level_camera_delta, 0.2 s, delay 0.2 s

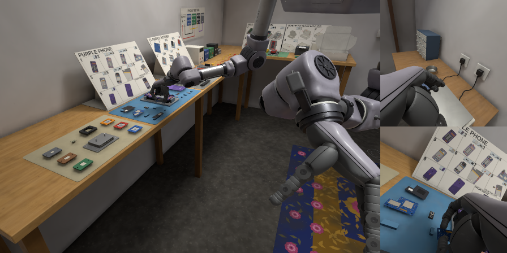R -153 416 1028, -15 99 -1, -77 -11 63, 5, tips 15 32 108, 22 59 110, 5 44 67, -12 41 60, -27 39 54. L 169 252 200, -48 75 -45, -73 -5 68, 96, tips 15 12 123, 26 -105 124, 5 -106 125, -16 -106 122, -40 -102 103. Base. Camera 457, 0 48 88, 100 1 0

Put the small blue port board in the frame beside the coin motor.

R532494563500500495495t501504498i500496498m500500500r500500500l500500500 L500500500 B500500500
